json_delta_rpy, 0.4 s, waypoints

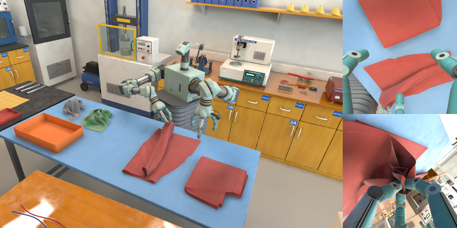R 368 217 115, -10 72 -68, -33 62 71, 4, tips 0 -1 147, 10 10 146, -12 9 144. L 442 563 268, 0 0 -100, 87 50 0, 118, tips 0 67 147, 58 -34 147, -58 -33 147. Base. Camera 1283 1195 940, -60 -62 -50, -74 67 5

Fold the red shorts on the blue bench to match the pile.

{"right": {"position": {"x": 25.7, "y": -51.3, "z": 0.2}, "rotation": {"roll": 0.0, "pitch": 0.1, "yaw": -2.5}, "grip": 0.29, "thumb": {"thumb_x": 0.0, "thumb_y": 32.4, "thumb_z": -27.1}, "index": {"index_x": -36.0, "index_y": -25.6, "index_z": -36.3}, "middle": {"middle_x": 32.7, "middle_y": -20.5, "middle_z": -29.7}}, "left": {"position": {"x": 0.3, "y": -0.7, "z": 0.2}, "rotation": {"roll": 0.1, "pitch": 0.0, "yaw": 0.0}, "thumb": {"thumb_x": 0.0, "thumb_y": 0.2, "thumb_z": 0.0}, "index": {"index_x": 0.3, "index_y": -0.3, "index_z": -0.1}, "middle": {"middle_x": -0.3, "middle_y": -0.3, "middle_z": -0.1}}, "base": {"forward": -13.4, "left": 25.5, "turn_left": 1.9}}
